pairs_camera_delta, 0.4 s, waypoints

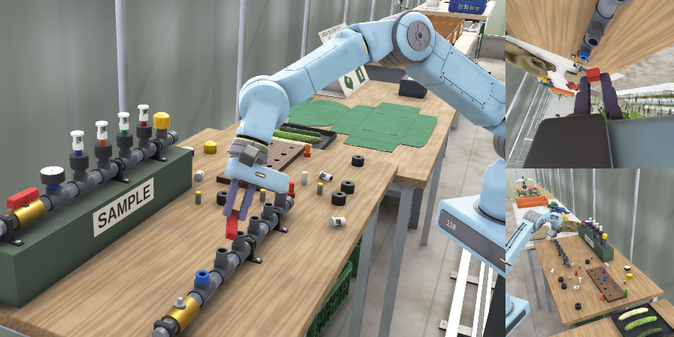R -36 70 957, -29 95 -13, 92 31 25, 15. Base. Camera 571, 5 -93 -37

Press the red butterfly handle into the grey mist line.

position x=-36 y=+47 z=-84 rotation rx=-21.5 ry=+24.0 rz=-4.4 grip=-14 | base forward=+0 left=+0 turn_left=+0.0
